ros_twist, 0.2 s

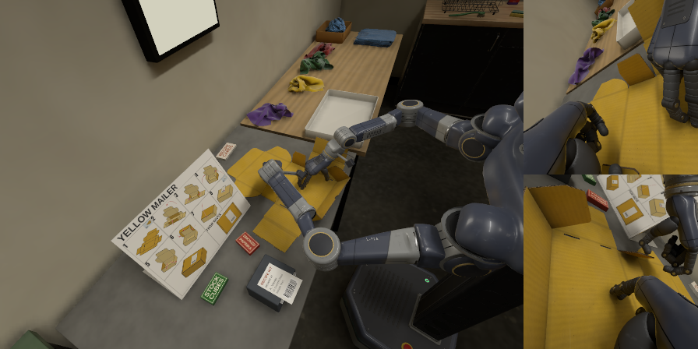R 542 -15 14, 3 3 -100, 59 81 4, 96, tips 15 -16 121, 24 106 124, 6 107 125, -10 40 66, -21 39 60. L 670 89 58, 13 -8 -99, -50 86 -13, 24, tips 16 -19 108, 16 -74 108, 6 -44 74, -10 -40 66, -22 -39 60. Base. Camera 250 651 834, 46 -52 -72, -80 -59 -8

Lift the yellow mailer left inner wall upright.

right_twist: {linear: {x: 0.000, y: 0.000, z: 0.000}, angular: {x: 0.00, y: 0.00, z: 0.00}}
right_gripper: {position: 0.092}
right_thumb: {thumb_x: -0.005, thumb_y: -0.001, thumb_z: 0.000}
right_index: {index_x: 0.000, index_y: 0.000, index_z: 0.000}
right_middle: {middle_x: 0.000, middle_y: 0.000, middle_z: 0.000}
right_ring: {ring_x: 0.000, ring_y: 0.000, ring_z: 0.000}
right_little: {little_x: 0.000, little_y: 0.000, little_z: 0.000}
left_twist: {linear: {x: -0.035, y: 0.153, z: 0.111}, angular: {x: 0.01, y: -0.01, z: -0.51}}
left_gripper: {position: 0.024}
left_thumb: {thumb_x: 0.001, thumb_y: -0.005, thumb_z: -0.002}
left_index: {index_x: 0.000, index_y: 0.000, index_z: 0.000}
left_middle: {middle_x: 0.000, middle_y: 0.000, middle_z: 0.000}
left_ring: {ring_x: 0.000, ring_y: 0.000, ring_z: 0.000}
left_little: {little_x: 0.000, little_y: 0.000, little_z: 0.000}
cmd_vel: {linear: {x: 0.000, y: 0.000}, angular: {z: 0.00}}
